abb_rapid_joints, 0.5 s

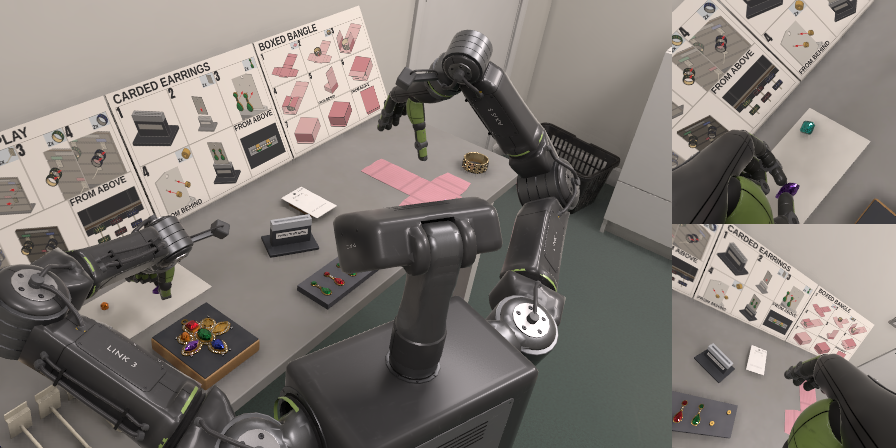R joints 109 52 -51 98 -99 115 -140, 439 -286 1173, 0 0 -100, 100 0 0, 96, tips 15 -12 123, 21 106 124, 4 106 125, -13 107 122, -28 104 102. L joints 121 37 -122 107 71 -58 79, 538 151 908, 1 -1 -100, -100 -3 -1, 2, tips 17 -34 107, 18 -57 108, 7 -44 65, -10 -42 58, -22 -41 53. Torso joints 305. Base. Camera -416 447 1790, 66 -47 -59, -53 -85 8
T_ROB_R: MoveAbsJ [108.8,51.7,-51.2,97.9,-98.7,115.3,-139.6], vmax, fine, tool0;
T_ROB_R: g_MoveTo 96.0;
T_ROB_R: Set_thumb [15.0,-12.0,123.1];
T_ROB_R: Set_index [21.1,105.6,124.2];
T_ROB_R: Set_middle [4.0,106.2,125.3];
T_ROB_R: Set_ring [-12.5,106.7,121.6];
T_ROB_R: Set_little [-28.1,104.3,102.2];
T_ROB_L: MoveAbsJ [120.6,37.3,-122.3,107.2,71.1,-58.0,79.0], vmax, fine, tool0;
T_ROB_L: g_MoveTo 2.3;
T_ROB_L: Set_thumb [17.3,-33.5,106.6];
T_ROB_L: Set_index [18.4,-57.3,108.0];
T_ROB_L: Set_middle [6.8,-44.2,65.1];
T_ROB_L: Set_ring [-10.2,-41.6,57.9];
T_ROB_L: Set_little [-21.6,-41.0,52.7];
Set_torso [305.2];
Set_base [0.0,0.0,0.0];

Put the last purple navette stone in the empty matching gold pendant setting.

T_ROB_R: MoveAbsJ [108.8,51.6,-51.2,97.7,-98.8,115.2,-139.7], vmax, fine, tool0;
T_ROB_L: MoveAbsJ [123.9,27.8,-118.9,123.6,72.0,-74.6,111.5], vmax, fine, tool0;
T_ROB_L: g_MoveTo 0.0;
T_ROB_L: Set_thumb [17.8,-40.0,103.0];
T_ROB_L: Set_index [19.9,-49.8,103.6];
T_ROB_L: Set_middle [6.8,-44.8,63.7];
T_ROB_L: Set_ring [-10.2,-42.6,56.4];
T_ROB_L: Set_little [-21.8,-42.0,51.3];
Set_base [-0.1,0.2,0.0];
